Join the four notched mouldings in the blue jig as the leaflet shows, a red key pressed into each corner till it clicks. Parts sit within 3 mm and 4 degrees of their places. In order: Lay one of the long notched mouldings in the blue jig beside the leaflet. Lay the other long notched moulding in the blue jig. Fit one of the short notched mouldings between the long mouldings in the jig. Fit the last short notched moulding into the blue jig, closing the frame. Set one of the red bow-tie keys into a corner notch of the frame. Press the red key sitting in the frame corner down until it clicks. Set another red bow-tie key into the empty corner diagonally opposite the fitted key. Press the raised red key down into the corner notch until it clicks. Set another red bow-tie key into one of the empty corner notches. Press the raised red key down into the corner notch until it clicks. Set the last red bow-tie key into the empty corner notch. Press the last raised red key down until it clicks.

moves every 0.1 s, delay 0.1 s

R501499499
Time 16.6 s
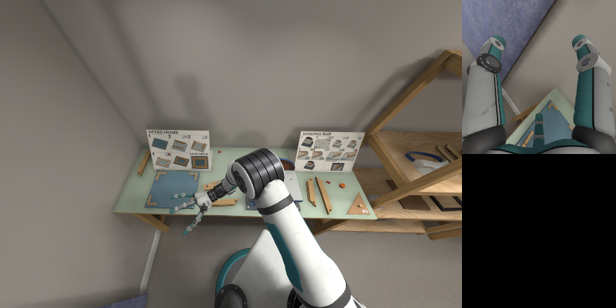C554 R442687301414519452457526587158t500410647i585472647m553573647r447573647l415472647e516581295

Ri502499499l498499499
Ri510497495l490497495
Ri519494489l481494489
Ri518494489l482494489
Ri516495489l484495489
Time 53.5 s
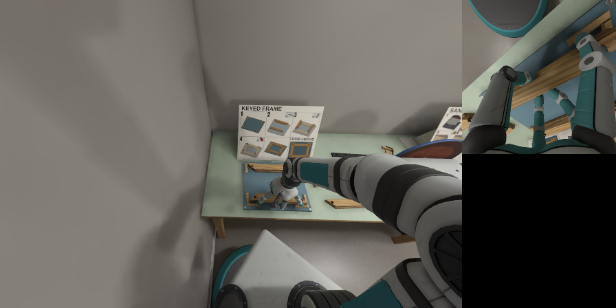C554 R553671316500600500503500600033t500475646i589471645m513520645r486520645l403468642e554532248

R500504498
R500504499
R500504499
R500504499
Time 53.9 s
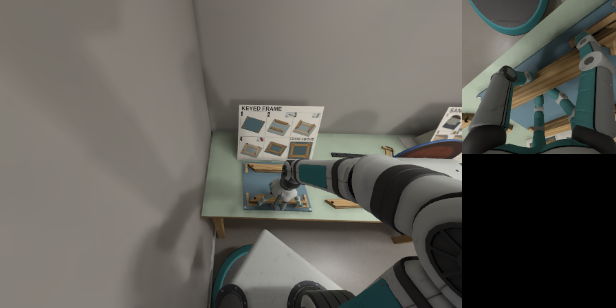C554 R553674316501600502501498600033t500475646i589471645m513520645r486520645l403468642e554533249

R500503498
R501502498
hold
R500500499m498490496r501492497
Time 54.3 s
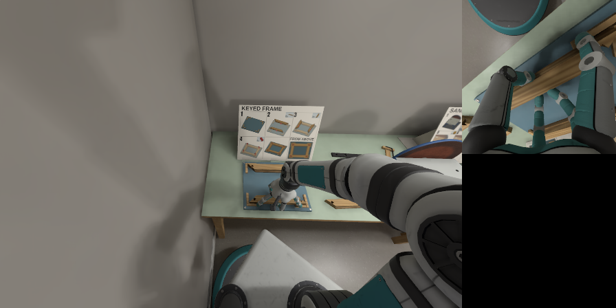C554 R553675315501600502501498600033t500475646i589471645m513520645r486520645l403468642e554533250

R500500499
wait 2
Rt500506498m499495498r500496499l499500499
R500499499t500499500m499500500r500499500l499500500
Rm500501500r500501500l499500500
Rm501501500r499501500
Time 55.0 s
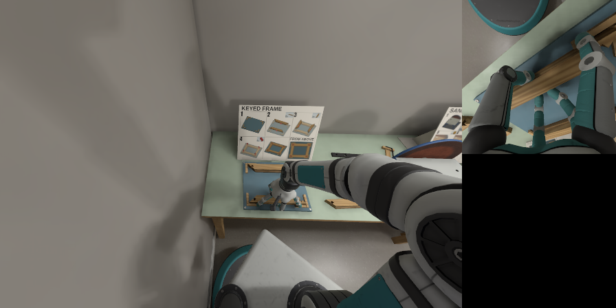C554 R553675316501600502501498600036t500473646i589471645m513522645r485521646l403469642e553533250

Rt500500499
R501496499t500499500i502499499m502501500r498501500l499499499
R503482499501500500500t500495500i503499499m504504500r496504500l497499498
R506467501503500500500t500494500i513496493m506505500r495506500l490497493
R517459505508500500500t500495500i516495490m505504501l492497494
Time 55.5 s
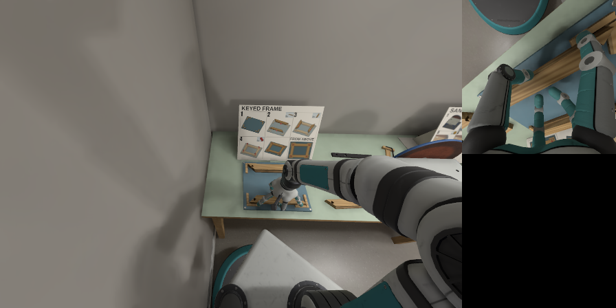C554 R554668316501600504500496600045t500469646i594469643m517525645r482524646l402468641e554531243

R527460508513500499500i515495490r498503501l489497491
R533466508516500497500i511496492l494498495
R534472507518500496500i507498494l491497493
R538478507518500494500
